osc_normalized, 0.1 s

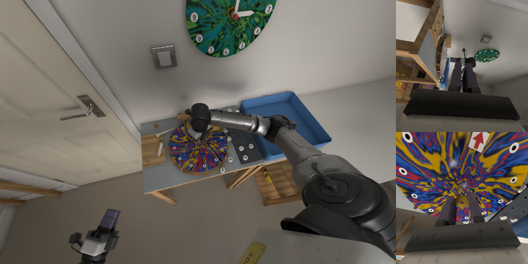R 445 -279 80, 0 0 -100, 0 -100 0, 27. L 419 164 118, 57 -82 2, -1 1 100, 8. Base. Head -43 59. Camera 209 -46 693, 37 -35 -86, -69 -73 0

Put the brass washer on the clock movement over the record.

[0.000, 0.000, 0.000, 0.000, 0.000, 0.000, 0.46, 0.000, 0.000, 0.000, 0.000, 0.000, 0.000, 0.81, 0.000, 0.000, 0.000, 0.000, 0.000]
